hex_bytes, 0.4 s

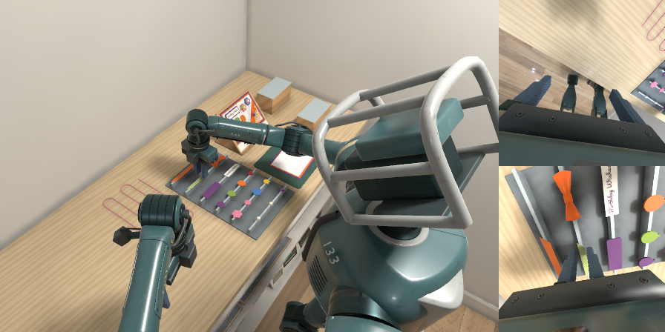R -138 875 829, -1 100 0, 82 0 -57, 20. L -132 691 363, 0 100 0, 29 0 96, 110. Base. Camera 920, 2 71 70, 100 -2 0

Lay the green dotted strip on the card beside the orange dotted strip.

7F27FB87880080180FD28800800800800800800000800800800
